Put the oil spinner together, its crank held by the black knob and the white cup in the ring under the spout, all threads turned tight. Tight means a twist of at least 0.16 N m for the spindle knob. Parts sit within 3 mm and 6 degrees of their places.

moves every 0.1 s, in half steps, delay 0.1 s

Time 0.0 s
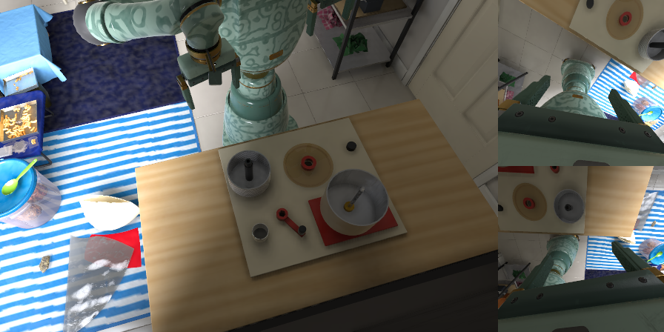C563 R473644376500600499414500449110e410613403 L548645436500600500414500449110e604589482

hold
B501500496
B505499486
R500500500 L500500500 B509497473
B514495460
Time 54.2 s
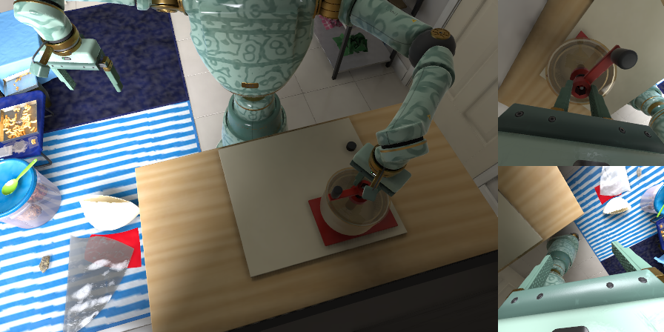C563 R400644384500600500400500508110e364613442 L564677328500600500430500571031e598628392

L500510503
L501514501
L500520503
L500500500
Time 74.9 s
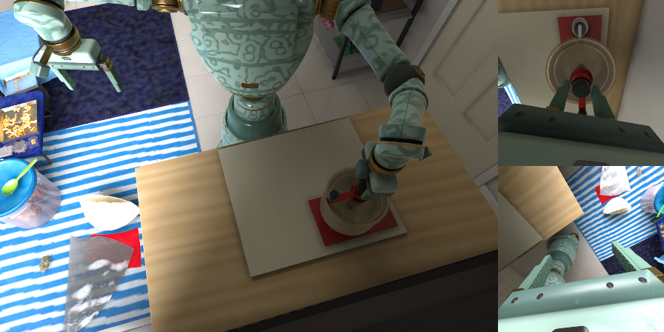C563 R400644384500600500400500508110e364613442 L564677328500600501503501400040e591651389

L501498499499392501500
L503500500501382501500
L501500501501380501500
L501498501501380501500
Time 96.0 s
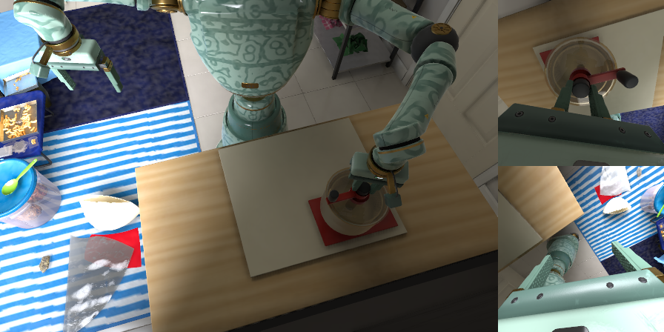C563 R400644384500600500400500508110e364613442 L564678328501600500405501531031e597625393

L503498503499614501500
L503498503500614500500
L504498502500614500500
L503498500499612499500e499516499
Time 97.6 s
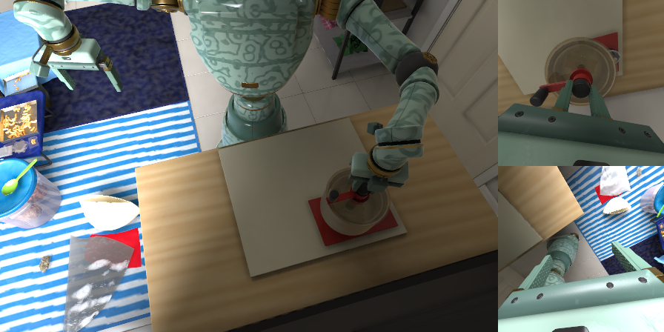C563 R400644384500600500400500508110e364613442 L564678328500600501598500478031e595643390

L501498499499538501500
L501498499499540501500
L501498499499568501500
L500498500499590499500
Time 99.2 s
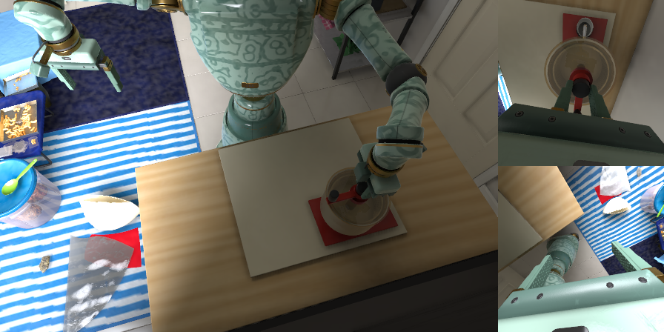C563 R400644384500600500400500508110e364613442 L564678328500600500517500401031e592650389

hold
hold
L501498501500498500513
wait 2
L499500501
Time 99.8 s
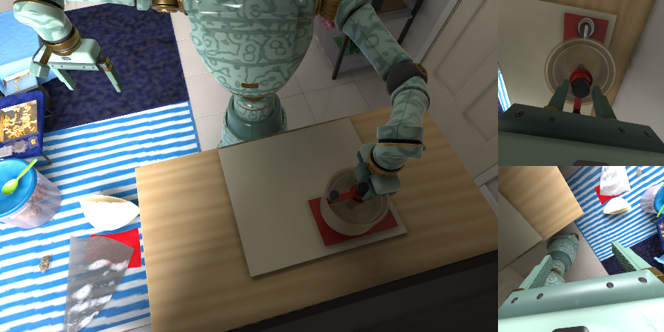C563 R400644384500600500400500508110e364613442 L564678328500600500518500402044e592650390

L499490501500500500516
L500466500
L501440501
L500418503
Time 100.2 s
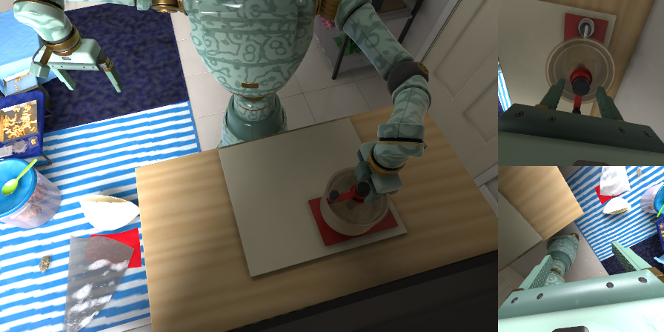C563 R400644384500600500400500508110e364613442 L564676328500600500518500402060e592648389

L500414503
L500426503
L499450501
L500476500
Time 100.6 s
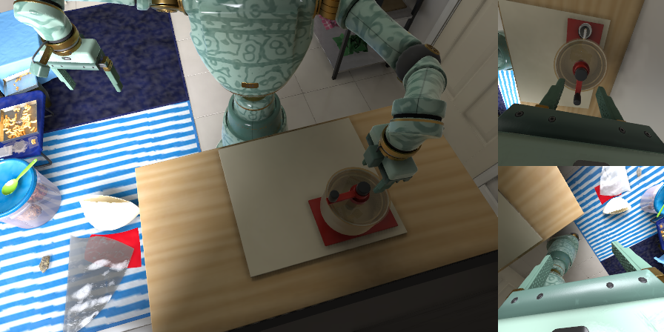C563 R400644384500600500400500508110e364613442 L564659329500600500518500402060e592634388

L500492500
hold
hold
hold
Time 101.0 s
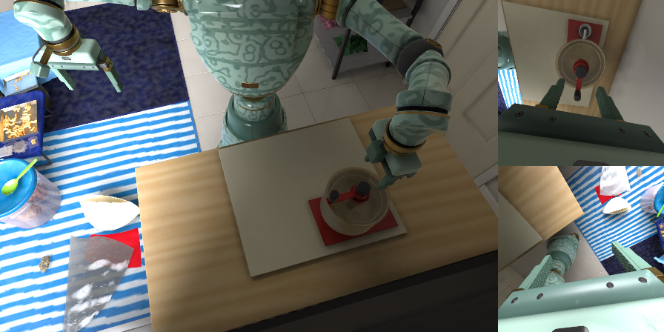C563 R400644384500600500400500508110e364613442 L564656328500600500518500402060e591631388

hold
hold
hold
hold
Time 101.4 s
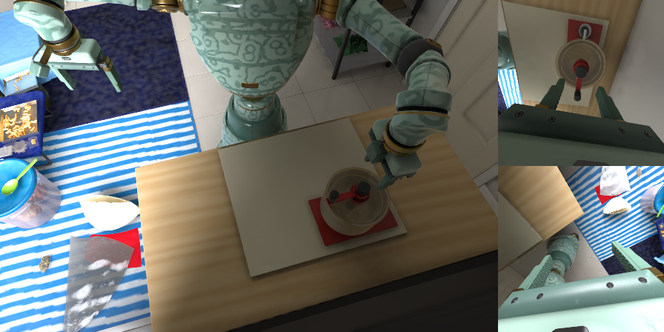C563 R400644384500600500400500508110e364613442 L564656328500600500518500402060e591631388

hold
hold
hold
hold
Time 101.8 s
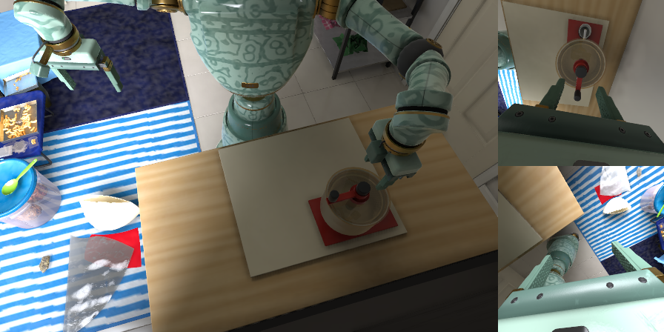C563 R400644384500600500400500508110e364613442 L564656328500600500518500402060e591631388

done
